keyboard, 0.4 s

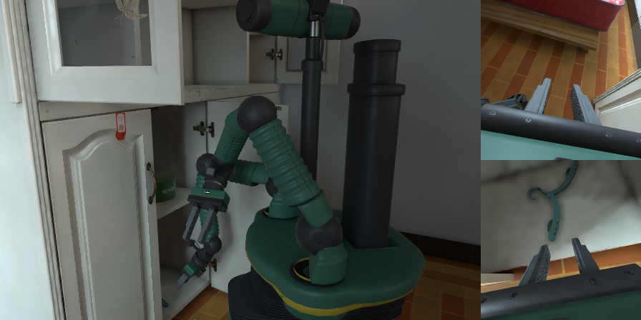R -249 865 1406, -53 80 27, 45 0 89, 40. L -128 445 950, -30 70 -65, -91 0 42, 36. Base. Camera 1031, 0 23 97, 100 0 0

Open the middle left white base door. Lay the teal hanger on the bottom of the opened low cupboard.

R> d20 r15 s11 k1 l1
